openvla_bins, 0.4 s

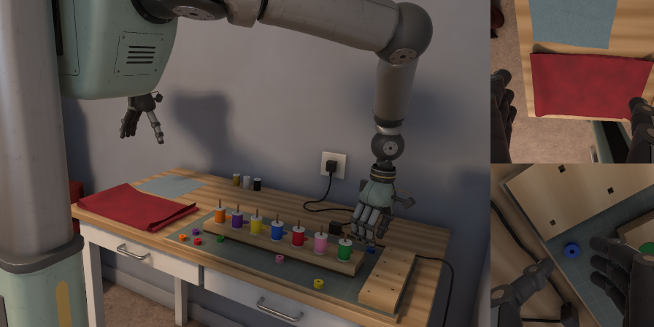R 324 181 1002, -7 97 25, -82 9 -57, 40, tips 0 -29 145, 23 27 147, 0 28 147, -23 28 147. L -334 -91 1298, -3 96 28, 85 18 -50, 126, tips 0 76 145, 23 -74 147, 0 -74 147, -23 -74 147. Base. Camera 501, 3 -96 -28

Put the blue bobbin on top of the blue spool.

129 133 129 128 130 129 80 128 128 128 128 128 128 128 128 128 128 128 128 128 128 128 128 128 128 255 128 128 128 128 128 128 128 128 128 128 128 128 128 128 128
